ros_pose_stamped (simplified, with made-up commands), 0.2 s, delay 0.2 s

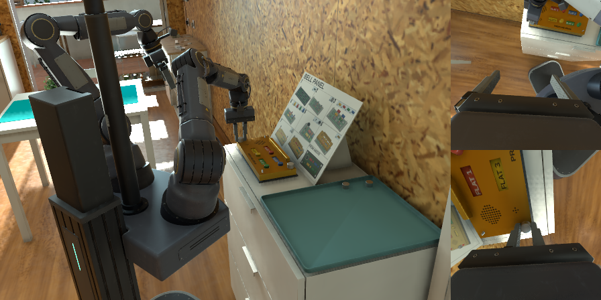R 540 67 862, 0 0 -100, -75 66 0, 22. L 336 213 1123, 27 -15 -95, -50 -86 0, 110. Base. Camera -556 -875 1493, 66 62 -43, 66 -75 -7
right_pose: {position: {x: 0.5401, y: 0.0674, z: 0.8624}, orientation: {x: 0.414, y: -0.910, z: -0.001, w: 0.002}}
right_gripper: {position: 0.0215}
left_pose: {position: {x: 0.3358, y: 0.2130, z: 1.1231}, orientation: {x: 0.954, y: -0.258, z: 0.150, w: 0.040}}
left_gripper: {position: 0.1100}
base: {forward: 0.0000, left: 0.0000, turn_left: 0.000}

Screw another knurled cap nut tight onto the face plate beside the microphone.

right_pose: {position: {x: 0.5398, y: 0.0681, z: 0.8625}, orientation: {x: 0.148, y: -0.989, z: 0.001, w: 0.002}}
right_gripper: {position: 0.0365}
left_pose: {position: {x: 0.3358, y: 0.2129, z: 1.1231}, orientation: {x: 0.954, y: -0.258, z: 0.150, w: 0.039}}
